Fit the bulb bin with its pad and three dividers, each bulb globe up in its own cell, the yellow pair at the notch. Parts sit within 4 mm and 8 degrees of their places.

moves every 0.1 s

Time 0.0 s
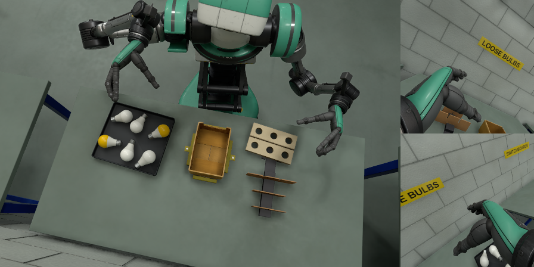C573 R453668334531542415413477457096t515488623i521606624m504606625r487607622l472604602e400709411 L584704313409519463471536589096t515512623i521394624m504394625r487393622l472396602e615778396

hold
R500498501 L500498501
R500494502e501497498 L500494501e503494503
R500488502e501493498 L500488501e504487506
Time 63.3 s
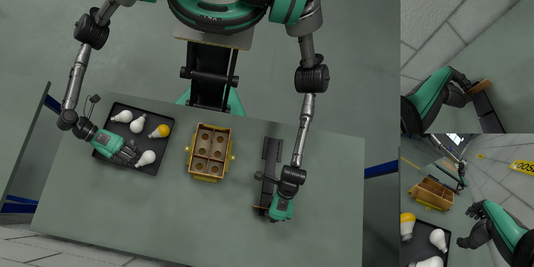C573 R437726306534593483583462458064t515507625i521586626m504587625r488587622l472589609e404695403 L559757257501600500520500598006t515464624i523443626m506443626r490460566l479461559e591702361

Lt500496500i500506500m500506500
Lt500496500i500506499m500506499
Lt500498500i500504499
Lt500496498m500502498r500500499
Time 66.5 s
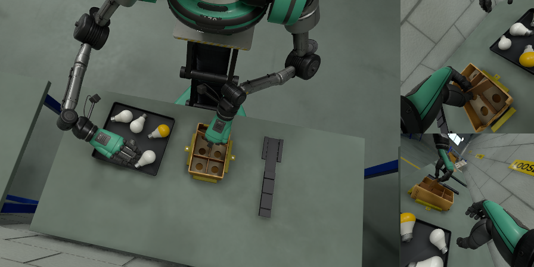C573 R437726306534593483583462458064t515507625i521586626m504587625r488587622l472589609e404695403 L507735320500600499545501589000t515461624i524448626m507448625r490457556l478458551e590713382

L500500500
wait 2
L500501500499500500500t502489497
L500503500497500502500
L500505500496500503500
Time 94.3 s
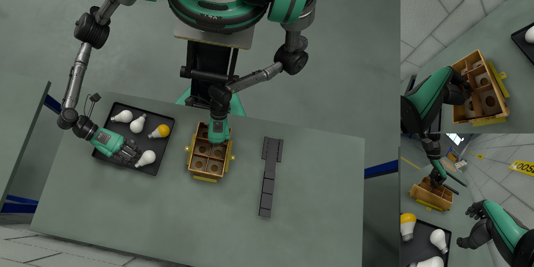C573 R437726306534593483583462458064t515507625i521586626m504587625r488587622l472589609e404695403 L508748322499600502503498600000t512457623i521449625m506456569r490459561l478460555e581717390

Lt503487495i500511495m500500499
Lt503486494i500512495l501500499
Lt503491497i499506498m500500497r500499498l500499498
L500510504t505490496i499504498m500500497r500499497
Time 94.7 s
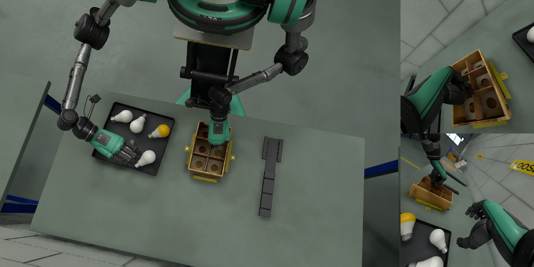C573 R437726305534593483583462458064t515507625i521586626m504587625r488587622l472589609e404695403 L508748321499600502503498600000t511454622i522456623m506456567r490459560l479460554e581717390

L500508504t505485494i498509495l500499498
L500504504t506483494i500510495r500500499
L501501503t507483494i501513494l501500500
L501497503t509481493i504516492m500500501
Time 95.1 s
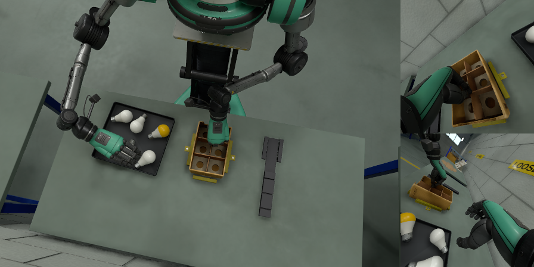C573 R436726306534593483583462458064t515507625i521586626m504587625r488587622l472589609e404695403 L508748322500600502503498600000t507452622i517453623m506456565r490458558l478459553e581718390

L501492502t509481492i504517491
L501488502t509480491i504518490e500499495
L500485501t510478491i504519490m500500499r500499500l500500499e500499494
L500484500t510483494i503514493m500500498r500499499
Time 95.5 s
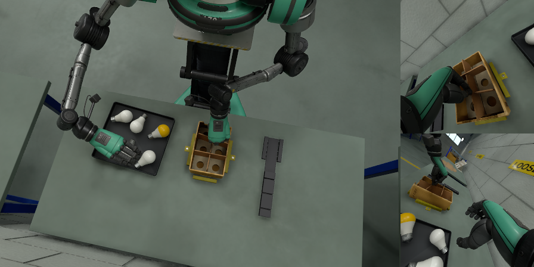C573 R437726306534593483583462458064t515507625i521586626m504587625r488587622l472589609e404695403 L508744322500600503503497600000t507452622i518454623m506455566r490458558l479459553e581717388

L500484499t509488496i502509496r499499498l500499498
L500488500i501507497m500500498
L500493500t509486494i501510495
L500497500t508484492i501514492
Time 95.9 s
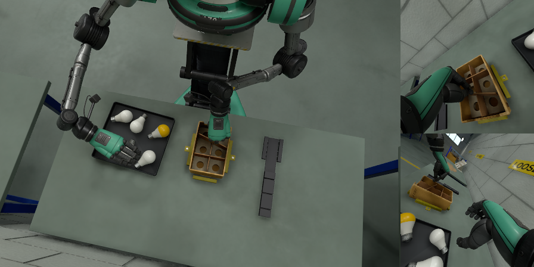C573 R437726305534593483583462458064t515507625i521586626m504587625r488587622l472589609e404695403 L508739322500600503503497600000t510449621i521457622m506454564r490457556l478458551e580717387

Lt508481490i501516490
Lt509479489i503518489m500501499
Lt510477487i504519487
Lt509484492i503512493m500500498r500499498l500499498
Lt507493498i501503497
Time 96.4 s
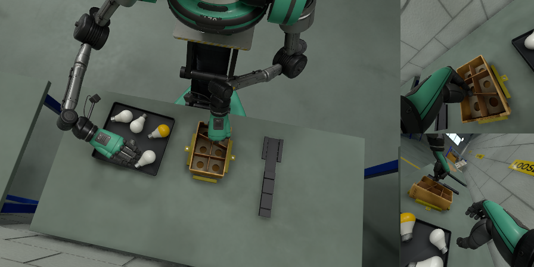C573 R437726306534593483583462458064t515507625i521586626m504587625r488587622l472589609e404695403 L508739322500600503503497600000t509447620i519461620m506454563r490457556l478458550e580717387

Lt506501502i500495501m500499497r500499498
L499500500t505505504i500491503m500500498r500499498
L497502501500502500500t505509504i500488504m500501501r500501501l500501501
L494503502499503500500t504517504i500481505m500505505r500504505l502503504
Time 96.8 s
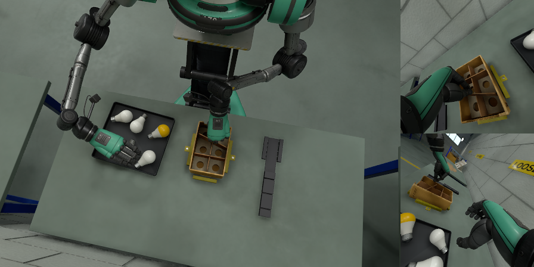C573 R437726306534593483583462458064t515507625i521586626m504587625r488587622l472589609e404695403 L507739322500600503505497600000t508451623i519455621m506453563r490457554l478458550e579717387

L492504503499504500500t503520503i499477504m500503507r500503510l501503508
L491504503499505500500t504517502i500480503m500502510
L492504503499505500500t502511500i499491500m500500506l500501504
L492504502499505500500i499497500m500500505r500500502l500500502
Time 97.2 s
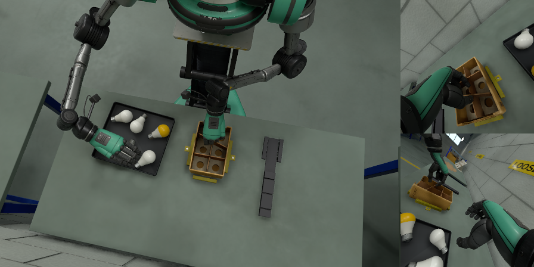C573 R437726306534593483583462458064t515507625i521586626m504587625r488587622l472589609e404695403 L504741324501600501511499599011t512471625i518433625m506457573r490460564l478461557e579717387

L492505503499505500500t501504499i498500500r500500502l500500502
L492504503499505501500t501501500r500500502
L493504503499504500500t502500500
L493504502499504500500r500500501l501500501
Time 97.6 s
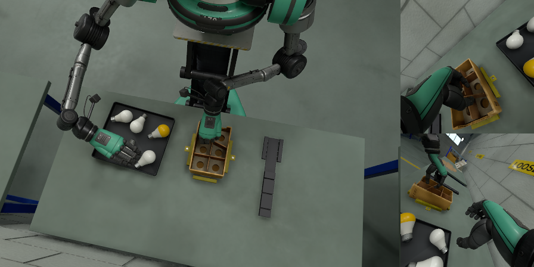C573 R437726306534593483583462458064t515507625i521586626m504587625r488587622l472589609e404695403 L501743325501600500517500599013t513473625i517433625m506457574r490460566l478460559e579717387

L495502501i499500501
hold
Li499501500
Li499501500
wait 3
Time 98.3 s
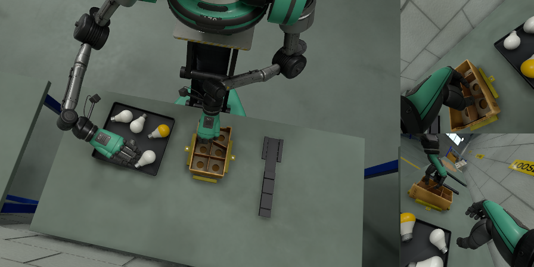C573 R437726306534593483583462458064t515507625i521586626m504587625r488587622l472589609e404695403 L500743325500600499519501598013t514473625i515433626m506457574r490460566l479460559e579717387

L500505500
L500511500
L500513501
L501512500t501495500i500504500
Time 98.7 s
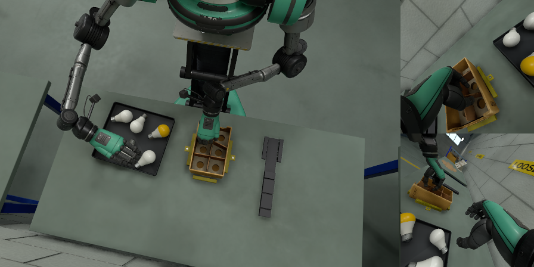C573 R437726306534593483583462458064t515507625i521586626m504587625r488587622l472589609e404695403 L500747325501600499519501598013t514473625i515433626m506457574r490460566l479460559e580718388

L500510500t501493500i500506500
L500508499t500493500i500506500
L500504498500501501500t500494500i501507500
L500502498t500498499i500503499
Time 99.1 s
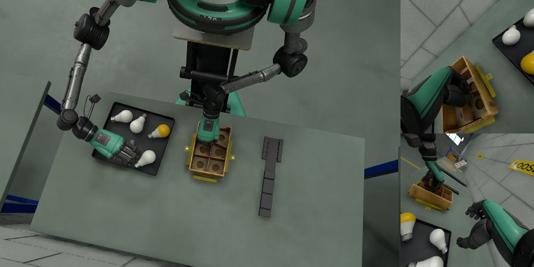C573 R437726306534593483583462458064t515507625i521586626m504587625r488587622l472589609e404695403 L500750324500600499520501598001t515465625i516441626m506457575r490460566l479460559e580718388

L500500498t501493498i501507498m500500499r500500499l500500499
L499500498t500498500i500502500m500500499r501500500l500501500
L500499498t500496499i500503499r500500499
Lt500494498i501506498m500500497r500500498l500500498
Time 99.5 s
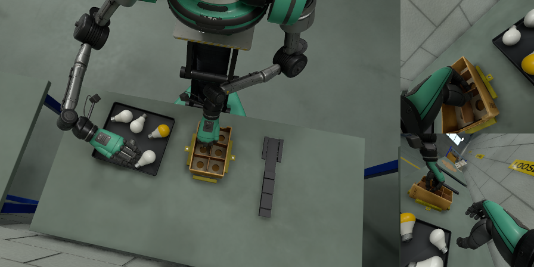C573 R437726306534593483583462458064t515507625i521586626m504587625r488587622l472589609e404695403 L499750324500600499520501598000t515462624i516445625m506457574r490460566l479461559e580717388

Lt501490496i502510496r500500497l501500497
L500500500m500500497r500500497
Lm500500497r500500497l501499497
Lm500500497r500500497l501500498
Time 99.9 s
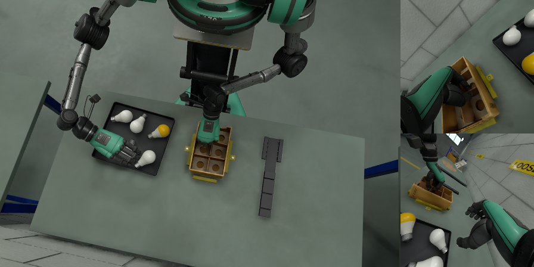C573 R437726306534593483583462458064t515507625i521586626m504587625r488587622l472589609e404695403 L499750323500600499520501598000t515460623i517446624m506456570r490460562l479461556e580717388

Lm500500497r500500497l500500498
Lm500500497r500500497l500500498
L500500500500499500500
L499500500499496500500m500500497r500499498l500499498
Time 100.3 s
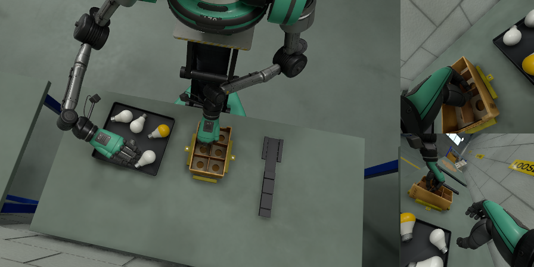C573 R437726306534593483583462458064t515507625i521586626m504587625r488587622l472589609e404695403 L499750323500600499519501598000t515460623i517446624m506456566r491460559l479460553e580718388

L499500500500493500500
L499499501500492500500
L499499501500493500500m500499498r499499499l500499499
L499500500500495500500
